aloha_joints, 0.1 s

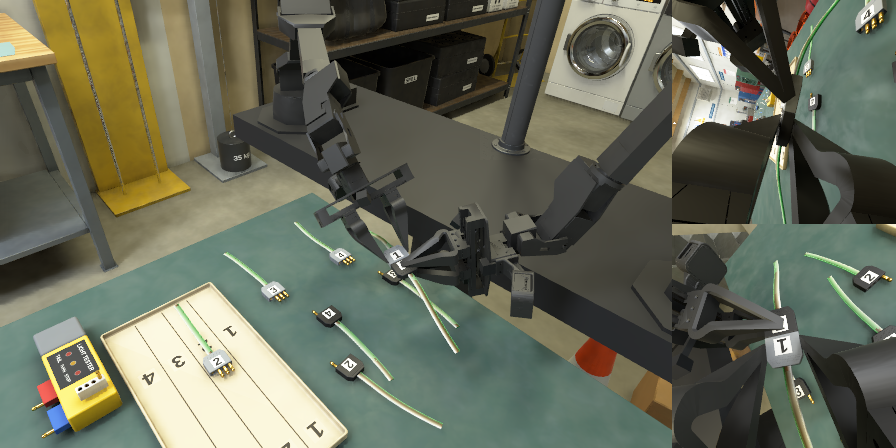R joints 54 43 65 39 41 148, 371 106 103, 0 70 -71, 89 -32 -32, 32. L joints 52 18 140 16 -55 87, 376 142 97, 76 -60 -24, -23 10 -97, 9. Camera 790 403 518, -57 -57 -59, -71 70 2
[0.908, 0.322, 2.447, 0.286, -0.966, 1.523, 0.13, 0.948, 0.747, 1.132, 0.682, 0.709, 2.589, 0.48]

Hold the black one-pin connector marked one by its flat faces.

[0.907, 0.322, 2.447, 0.284, -0.966, 1.524, 0.00, 0.948, 0.747, 1.132, 0.682, 0.709, 2.589, 0.33]
